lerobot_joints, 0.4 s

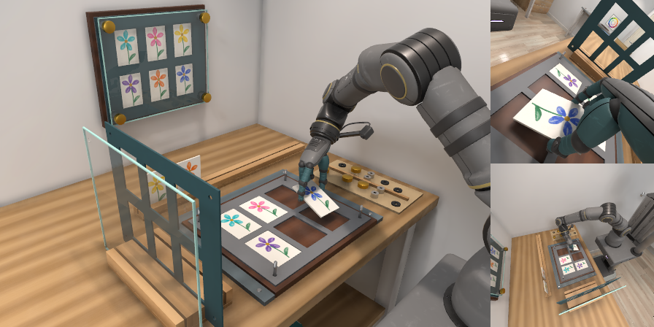R joints -6 43 -38 88 -124 -94 46, 447 -42 67, -14 9 -99, -1 100 10, 40, tips 13 5 105, 12 77 106, 5 38 53. Torso joints 531. Base. Camera 7 580 511, 64 -62 -45, -68 -73 2
{"j1.pos": -6.1, "j2.pos": 42.9, "j3.pos": -37.6, "j4.pos": 88.3, "j5.pos": -124.3, "j6.pos": -93.8, "j7.pos": 45.7, "grip.pos": 49, "thumb_x.pos": 12.8, "thumb_y.pos": 4.8, "thumb_z.pos": 104.6, "index_x.pos": 12.4, "index_y.pos": 76.6, "index_z.pos": 105.8, "middle_x.pos": 5.4, "middle_y.pos": 37.6, "middle_z.pos": 53.0, "t1.pos": 531.0, "forward.pos": 0.0, "left.pos": 0.0, "turn_left.pos": 0.0}

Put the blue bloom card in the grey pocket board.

{"j1.pos": -5.7, "j2.pos": 46.5, "j3.pos": -37.5, "j4.pos": 87.9, "j5.pos": -126.4, "j6.pos": -95.3, "j7.pos": 47.4, "grip.pos": 30, "thumb_x.pos": 13.4, "thumb_y.pos": 14.8, "thumb_z.pos": 104.4, "index_x.pos": 12.8, "index_y.pos": 66.0, "index_z.pos": 106.4, "middle_x.pos": 5.4, "middle_y.pos": 37.1, "middle_z.pos": 53.7, "t1.pos": 531.1, "forward.pos": 0.0, "left.pos": 0.0, "turn_left.pos": 0.0}
